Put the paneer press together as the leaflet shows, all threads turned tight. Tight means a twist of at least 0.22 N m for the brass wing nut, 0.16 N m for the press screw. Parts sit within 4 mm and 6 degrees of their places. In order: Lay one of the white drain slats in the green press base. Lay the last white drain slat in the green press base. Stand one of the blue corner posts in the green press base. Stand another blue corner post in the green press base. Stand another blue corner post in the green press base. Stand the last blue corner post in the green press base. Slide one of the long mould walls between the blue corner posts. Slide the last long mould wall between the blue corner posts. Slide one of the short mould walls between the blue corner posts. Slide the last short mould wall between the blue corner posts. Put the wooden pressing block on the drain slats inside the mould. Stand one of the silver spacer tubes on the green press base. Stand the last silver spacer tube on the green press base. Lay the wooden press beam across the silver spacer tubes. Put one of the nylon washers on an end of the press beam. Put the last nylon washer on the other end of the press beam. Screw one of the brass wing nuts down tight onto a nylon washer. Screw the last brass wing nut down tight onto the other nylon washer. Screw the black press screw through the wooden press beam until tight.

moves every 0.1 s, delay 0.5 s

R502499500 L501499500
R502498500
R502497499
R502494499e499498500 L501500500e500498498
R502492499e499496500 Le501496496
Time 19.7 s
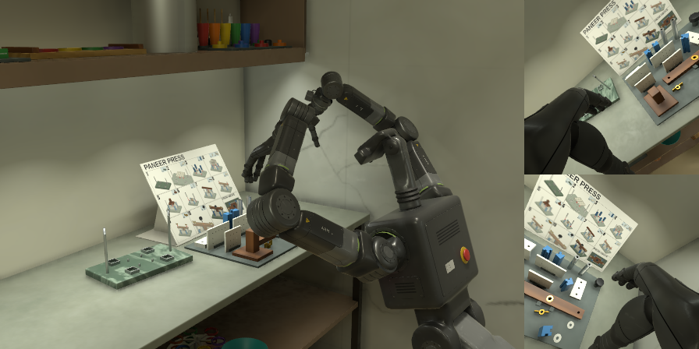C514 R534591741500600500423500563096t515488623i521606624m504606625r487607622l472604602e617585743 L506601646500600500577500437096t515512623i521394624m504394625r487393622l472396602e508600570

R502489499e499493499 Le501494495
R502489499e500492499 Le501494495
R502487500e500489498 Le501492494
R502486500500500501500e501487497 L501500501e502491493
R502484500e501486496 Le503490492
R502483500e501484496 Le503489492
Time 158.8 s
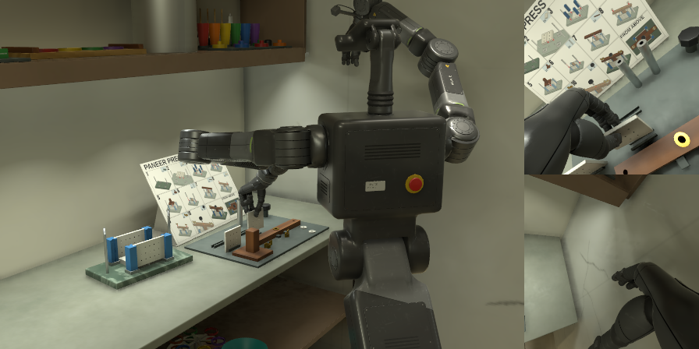C514 R577526766500600500481500598096t515488623i521606624m504606625r487607622l472604602e633521700 L491646724500600500578500438001t515461624i524446626m506445625r490459558l478459552e453579661

L449471471500532501500
L451476473500531501500
L452480474500531500500
L452483473500531500500
L451487472500532500500e505505478
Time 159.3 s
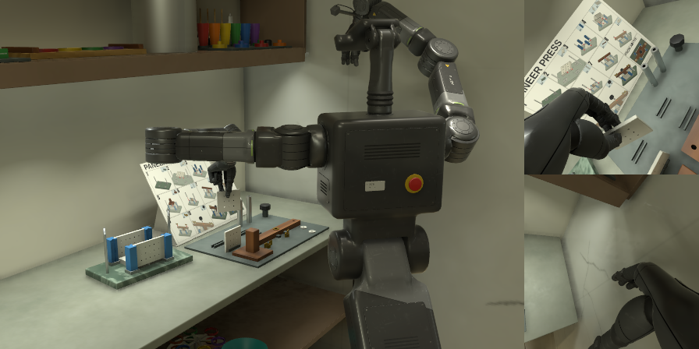C514 R576526765500600500481500598096t515488623i521606624m504606625r487607622l472604602e633521700 L468625709501600500539500408001t515461624i524446626m506445625r490458556l478458551e438570623

L451491471500533500500e503505489
L449500471500534500500e501503500
L447509470500535500500e499499509
L455524474500530501500e497498515
L467534481500523501500
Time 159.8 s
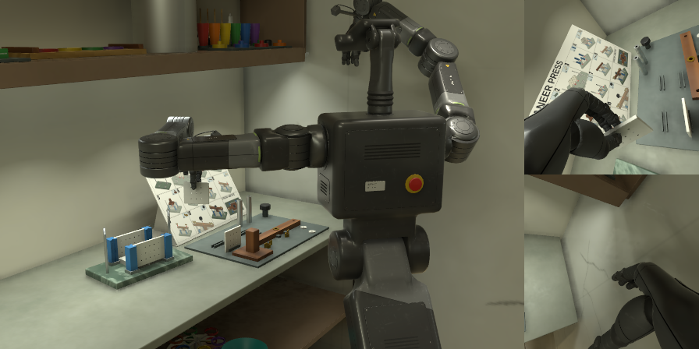C514 R577526765500600500481500598096t515488623i521606624m504606625r487607622l472604602e633521700 L444615695500600500488500401001t515461624i524446626m506445625r490458556l478458551e440571595

L481536489500514501500
L492529495
L498516498500502501500
L501506499
hold
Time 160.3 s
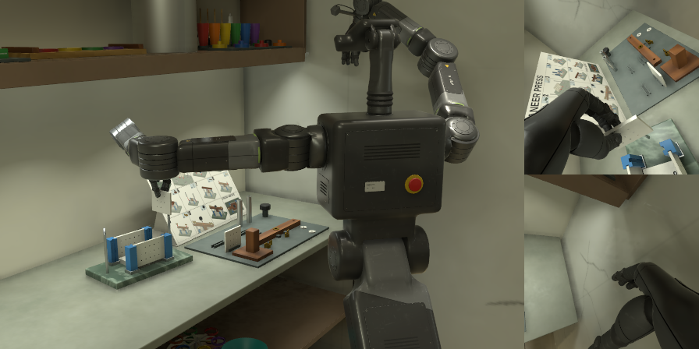C514 R576526765500600500481500598096t515488623i521606624m504606625r487607622l472604602e633521700 L421620680501600500440500420001t515461624i524446626m506445625r490458556l478458551e440572595

hold
hold
L501499499500498499500
L501500500501497498500
L502500500501497497500
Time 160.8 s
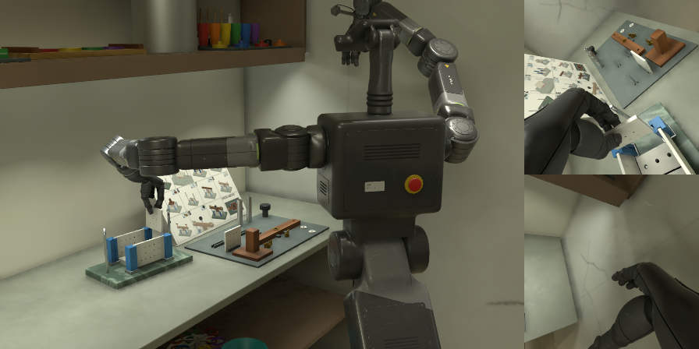C514 R577526765500600500481500598096t515488623i521606624m504606625r487607622l472604602e633521700 L417630678500600500433500426001t515461624i524446626m506445625r490458556l478458551e439572598

L502500500501497497500
L502499499501498498500
L501499499
hold
hold
hold
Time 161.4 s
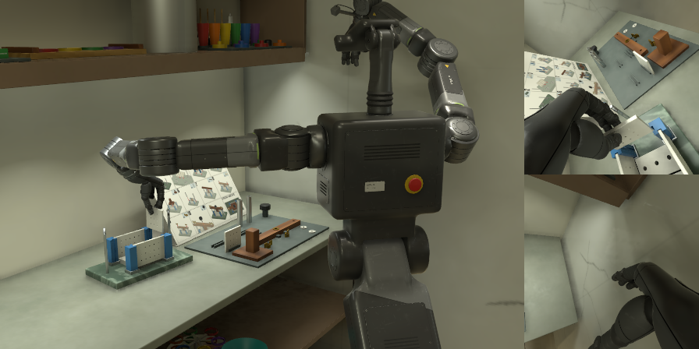C514 R576526765500600500481500598096t515488623i521606624m504606625r487607622l472604602e633521700 L417631678502600501435502424001t515461624i524446626m506445625r490458556l478458551e439572598

L501498500
L501500500
L501502500
L501504500
L501504500
L502505500
hold
L501501499
